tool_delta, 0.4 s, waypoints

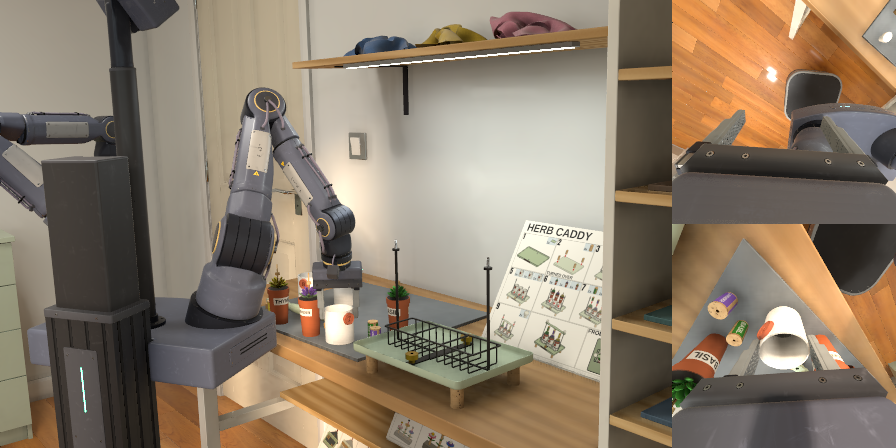R -12 486 1638, 0 98 20, -100 0 1, 66. L -573 276 1835, 0 100 0, 92 0 -39, 110. Base. Camera 564, -1 17 99, 100 4 0

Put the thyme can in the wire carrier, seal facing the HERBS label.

R499500495500499499494 L500501500 B500500500
